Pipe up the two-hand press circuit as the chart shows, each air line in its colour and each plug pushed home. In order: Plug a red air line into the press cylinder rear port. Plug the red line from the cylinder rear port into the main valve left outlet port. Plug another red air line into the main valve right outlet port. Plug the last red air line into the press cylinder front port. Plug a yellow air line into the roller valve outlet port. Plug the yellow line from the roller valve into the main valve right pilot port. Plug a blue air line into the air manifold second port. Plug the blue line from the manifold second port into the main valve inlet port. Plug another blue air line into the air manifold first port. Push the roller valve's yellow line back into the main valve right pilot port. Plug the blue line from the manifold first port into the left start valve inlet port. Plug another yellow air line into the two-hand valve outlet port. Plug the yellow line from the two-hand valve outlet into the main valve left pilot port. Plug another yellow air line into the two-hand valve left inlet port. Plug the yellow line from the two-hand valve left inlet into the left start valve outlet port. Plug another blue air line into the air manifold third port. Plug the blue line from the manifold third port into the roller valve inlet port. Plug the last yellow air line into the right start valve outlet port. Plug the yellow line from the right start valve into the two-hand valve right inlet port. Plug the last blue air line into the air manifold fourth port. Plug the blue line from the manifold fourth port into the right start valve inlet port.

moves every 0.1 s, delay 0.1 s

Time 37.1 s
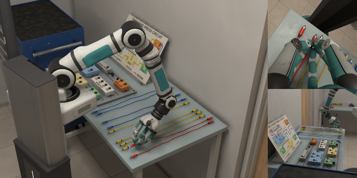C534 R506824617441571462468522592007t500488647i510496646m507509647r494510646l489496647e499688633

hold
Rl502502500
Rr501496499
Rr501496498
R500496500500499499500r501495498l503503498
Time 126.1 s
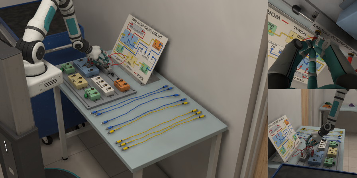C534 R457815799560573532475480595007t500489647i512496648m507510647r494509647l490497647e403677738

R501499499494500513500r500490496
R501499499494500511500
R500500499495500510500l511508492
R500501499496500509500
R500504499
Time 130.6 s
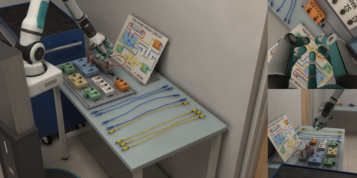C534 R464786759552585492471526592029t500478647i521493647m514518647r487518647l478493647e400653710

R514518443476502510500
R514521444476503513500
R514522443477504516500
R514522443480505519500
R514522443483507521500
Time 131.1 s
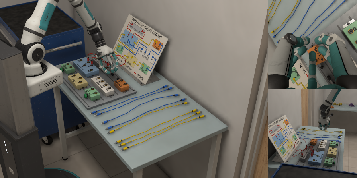C534 R471797727529583453464555576029t500478647i521493647m514518647r487518647l478493647e415662713

R514522443486509522500
R515522444491511523500
R515522443495512524500
R514522442498512523500
R514521442502513522500
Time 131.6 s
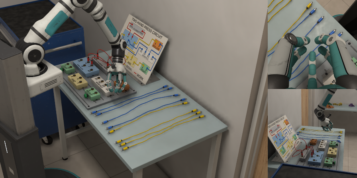C534 R478809696482576437454550574029t500478647i521493647m514518647r487518647l478493647e441679705

R514521443505514520500
R513521444508514517500
R511519450508513513500
R509516457507511509500
R506513466505509504500
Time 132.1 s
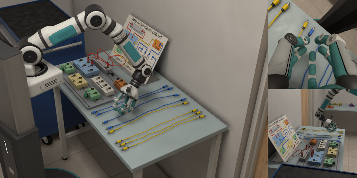C534 R484820667444570456463525589029t500478647i521493647m514518647r487518647l478493647e458697683

R504510474502507500500
R502505486
hold
hold
R499499501500500500500
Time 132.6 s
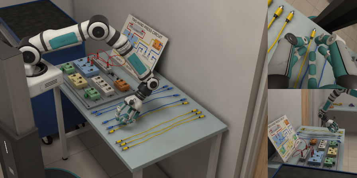C534 R485824658439570464470522593029t500478647i521493647m514518647r487518647l478493647e460701677

R499499500
R498500499
R491504497500497499500
R484510495500494499500
R481512494500494500500
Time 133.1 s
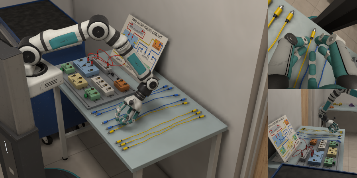C534 R483826657440571462467522592029t500478647i521493647m514518647r487518647l478493647e459700677

R482513494500494500500
R486513494
R490512495
R494510496
R497507497
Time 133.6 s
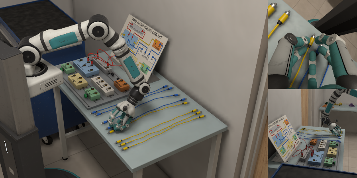C534 R476833654443571458461522590029t500478647i521493647m514518647r487518647l478493647e460702677

R498503499
hold
Rr497500501l497500501
Rr496501501
Rr495501501l496501501
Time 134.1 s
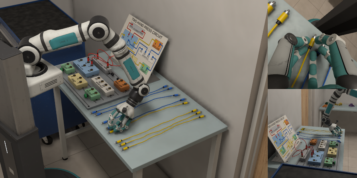C534 R476834654443571458461521590027t500478647i521493647m514518647r490518646l481493646e460702677

R498501499
Rt500502500i497501500m498498500r498498501l499501501
R499502500t500506500i494502500m496495500r501495501l504502501
R499503500t500509500i491503500m494492500r503492501l507503501
R499503500i495502499m495494499r502494500
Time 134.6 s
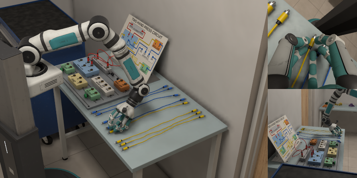C534 R476834654443571459461521590021t500481647i518494647m512516647r491515646l483493646e460702677

R500502500t500511494i484505491m490487491r507487492l512505492
R500502501t500517490i475508484m485480484r513480485l521508485
R500502501t500511493i483505490m490486490r509486490l515506490
R501501501t500504498i492503496m495494496r504493496l507504496
Rt500502500i497501499m498497499r502496499l503503499
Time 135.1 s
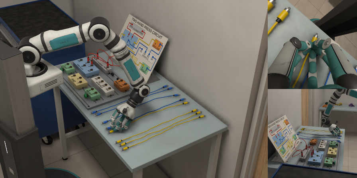C534 R477836654443571458461521590004t500490644i508497644m506507644r495508644l491495644e461704677

Rm497497498r502496498
Rt500503499i496502498
Rt500504498i495502497m496496497r502495497
R500499500i494502497
R499494500
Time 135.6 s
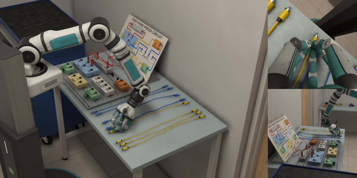C534 R477836655443571458461522590006t500488646i510496645m507508645r495509645l490495645e461704677

R499485500l504503497
R499470500m496495497l505503497
R499465500t500499501i502500501m501502501r498501501l497500501
R499478500t500500501i501500501m500500501r499500501l498501501
R499493500t500504498i494502497m496495497r503494497l506503497
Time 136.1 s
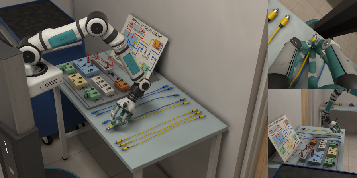C534 R477824655443571458461522590008t500488646i511496646m507510646r493510646l488495646e457694677

Rt500506497r505493496
Rt500502500i499500500m499499500r501498500l501501500
Rt500505498i494502497m496495497r504494496l506503497
Rm496494496l506503496
R498500500t500501500i499500500m499499500r501498500l501502500
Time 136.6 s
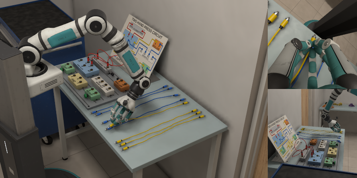C534 R477824655443571458461522590006t500489647i510497646m506509646r494510647l488495646e457694677

Rt500505498i494502497m496495497r504494497l506503497
Rt500506497i493502496m496494496r504493496l507503496
Rt500501500i499500500m499499500r501498499l503502500
hold
Rr501498499l503503500
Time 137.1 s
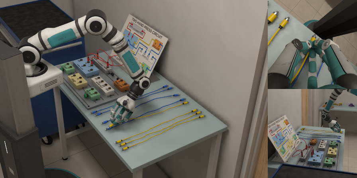C534 R477824655443571458461522590007t500489647i510497647m507509647r493510647l488495647e457694677

Rt500501499
Rr501496498l504503498
R497491499499500498500r501495498l504503498
R495475498498502495500l505503497
R494459498495505491500r501494498
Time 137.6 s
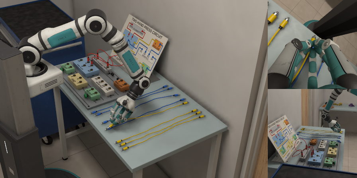C534 R476821655444571458462523589008t500488647i511496647m507510648r493511648l488496648e454689677

R493448497491509485500
R492443500489512480500r502494497l506503497
R492443507488512477500r502494497
R493452520488509476500r502493496l506504496
R496472539490505477500m499499499
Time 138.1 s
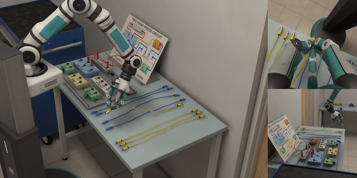C534 R474793656463580452491548587008t500488647i511496647m507510648r494510648l489496648e431661680

R499491554492503478500
R501503560493502478500l506505496
R501509560496503477500r501493496
R501510559500505476500
R501510558503506476500l507505495
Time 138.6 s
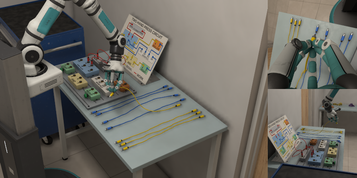C534 R475791686496582443520557580007t500488647i511496647m508510647r494509647l489496647e422658696

R502510557505507477500r501492496l507506495
R503511558508508477500
R503511558511509478500
R502510557513510480500
R503509557515510481500r501491497
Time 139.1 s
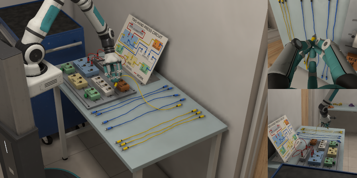C534 R477797719525584452552530580007t500488647i511496647m508510647r494509647l489496647e417662711

R503511557516510483500l508507495
R503513556517510486500
R503515552516509488500r500491496
R503516545513508491500
R503516536510506494500
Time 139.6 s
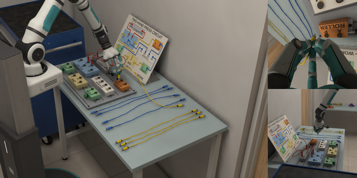C534 R479805751542586469570492571007t500488647i511496647m508510647r494509647l489495647e416669724

R503515527506502497500l508508494
R502511518503499499500l509508494
R501505508
Rl509509494
hold
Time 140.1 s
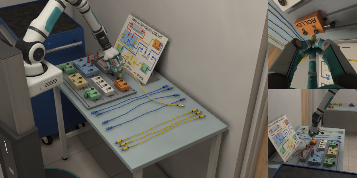C534 R480811762544586474571484568007t500488647i511496647m508510647r494509647l490496647e416675729

hold
R500499499r500491495
hold
R501499498l509509493
Rr500490495l509509493
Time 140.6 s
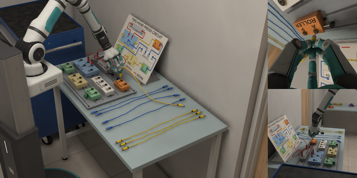C534 R480811762544586475571484568007t500488647i511496647m508510647r494509647l490496647e417675729

hold
Rl509509493
Rr499489495
hold
hold
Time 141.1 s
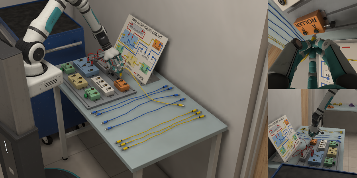C534 R480811762544586475571484568007t500488647i511496647m508510647r494509647l490496647e417675728

Rl510510493
hold
Rr499488495
hold
R500500499500500499500
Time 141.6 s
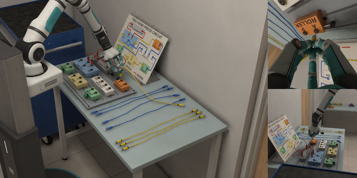C534 R480811762544586475571484568007t500488647i511496647m508510647r494509647l490496647e417675728

R499504499500500497500
R498507498499500495500
R501508498
R505507498r499487495
R504505498
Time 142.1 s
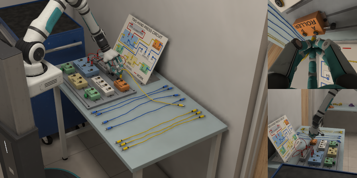C534 R480814762548583474570481569007t500488647i511496647m508510647r494509647l490496647e417678731

R500503499l510511493
R498502499
Rl511511492
hold
Rr499487494
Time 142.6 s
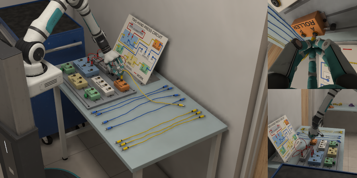C534 R481815762549583474570481568007t500488647i511496647m508510647r494509647l490496647e417678731

hold
R499501498502499503500
R499500497504500508500
R500500496506500511500r500486493l512511491
R501500497507500512500
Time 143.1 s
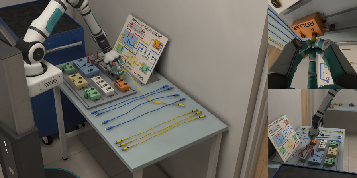C534 R480815762542588477571483568007t500488647i511496647m507510647r494509647l490496647e419676728

R500502498505500509500
R500505498
R499508498
R499509498
R499510497
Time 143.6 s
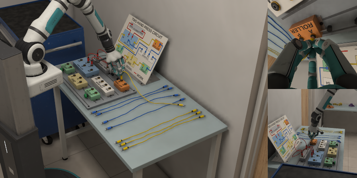C534 R480816762535592482573486567007t500488647i511496647m508510647r494509647l490497647e421676727

R499509497
R498509497r500485493
R499508497
R499505497l513511490
R499501497
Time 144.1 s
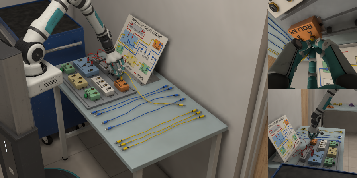C534 R480817762535592482573485567008t500488647i511496647m507510647r494509647l489496647e421676727

R500498497r500484493
R500496497l513512490
R500495498
hold
Rr500485492
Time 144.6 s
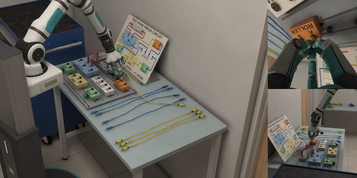C534 R481816762534592482573486567007t500488647i511496647m508510647r494508647l490496647e421676726

hold
hold
hold
R499499499t500499499i501500499m500501499r498487492l510512490
R499500499t500496499i505499499m502503499r495491493l506510491
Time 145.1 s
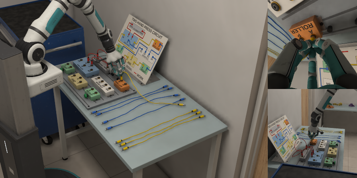C534 R481816762534593482573486567007t500488647i511496647m508510647r494508647l490496647e421675726

Rt500492499i508498499m504506499r492495493l501509491
Rt500491500i509497500m505507500r490498494l497507493
Rm504506500r490499495l496506494
Rr491501498l496506496
R498496500r493502501l496503499
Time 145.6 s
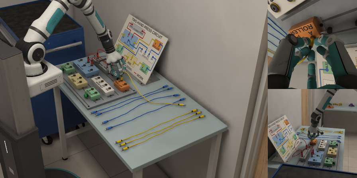C534 R481816762533593482573486567023t500478647i520494646m512517646r487510641l485499641e421676726

R497499500r493502503l495502501
R497501500r500504504l495501502
R497501500r504505504l497497504
Rr506505503l497496505
R499499499l499492505
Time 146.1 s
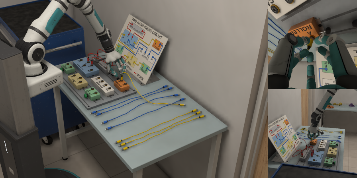C534 R479816763534592482573486567029t500478647i521493647m513518646r484517646l479499644e420676727

Rl500495502
hold
hold
hold
hold
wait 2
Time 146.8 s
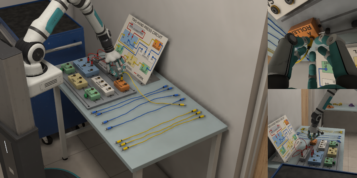C534 R479816763534592482573486567028t500478647i521493647m513518646r487519646l478493647e420676727

R501481498502500499500
R501461497505502498500
R503450495512509500500
R506450494518516503500
R513455490522522505500
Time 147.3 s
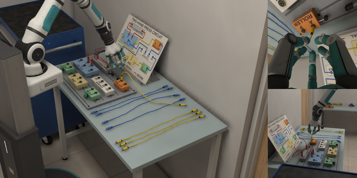C534 R480797762532595494581476554028t500478647i521493647m513518646r487519646l478493647e414662715

R519464486524525505500
R526476482523527505500
R531486479522528505500
R534494477522528504500
R535498476521529503500
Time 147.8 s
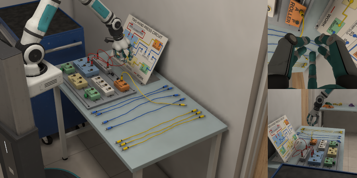C534 R495785753528594521596473495028t500478647i521493647m513518646r487519646l478493647e416656699

R535502475519531501500
R536506475516532500500
R536512476514533499500
R536517477513533498500
R533521478512533499500
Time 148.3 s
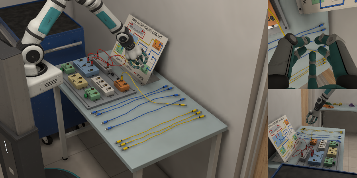C534 R516790740543586527573484434028t500478647i521493647m513518646r487519646l478493647e426661695

R532524479511532499500
R530524480511531498500
R528523482511529497500
R529525482512528497500
R531527480513529496500
